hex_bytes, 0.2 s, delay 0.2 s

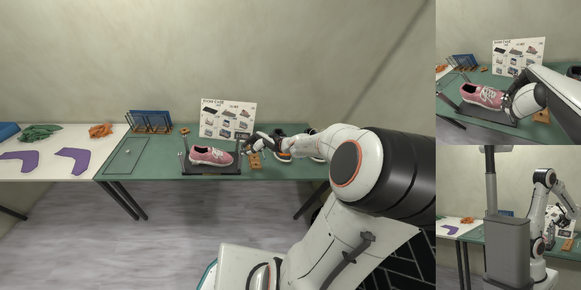R 137 557 558, -70 71 3, 4 -1 100, 4, tips 22 49 177, 23 85 178, 10 64 89, -15 61 79, -31 59 72. Base. Camera 763, 0 68 73, 100 0 0

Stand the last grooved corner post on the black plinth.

7FE7F980C800800800FFF800800800800800800800800800800800800800800800800800800
